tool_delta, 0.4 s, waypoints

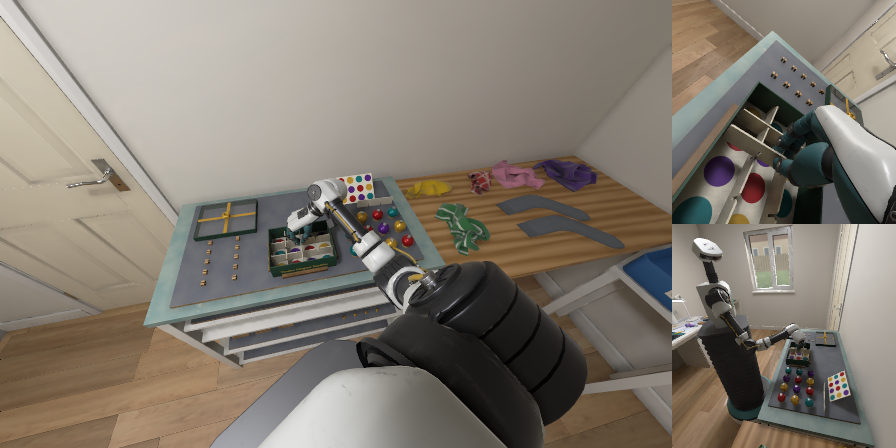R -122 634 475, -7 100 -3, -98 -7 -20, 0, tips 15 42 124, 23 54 125, 6 54 125, -10 43 56, -22 42 51. Base. Head -42 49. Camera 717, 0 75 66, 100 0 0

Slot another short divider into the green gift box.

R500498529t502517494i498491496m499492496r500500500l500500500 B500500500
